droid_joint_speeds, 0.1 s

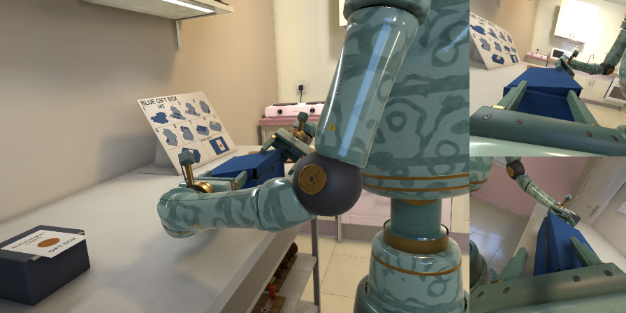R joints -6 16 -2 101 122 -94 84, 331 -106 946, 11 97 -20, 80 3 60, 85. L joints 14 19 -19 73 145 -92 105, 402 79 950, 3 -100 5, -100 -3 0, 80. Torso joints 431. Base. Camera 33 823 1173, 41 -89 -21, -91 -40 -8

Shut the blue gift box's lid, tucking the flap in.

[-0.07, -0.07, 0.02, -0.05, -0.30, 0.14, -0.11, 0.23, 0.00, 0.00, 0.00, 0.00, 0.00, 0.00, 0.00, 0.27, 0.000, 0.000, 0.000, 0.00]
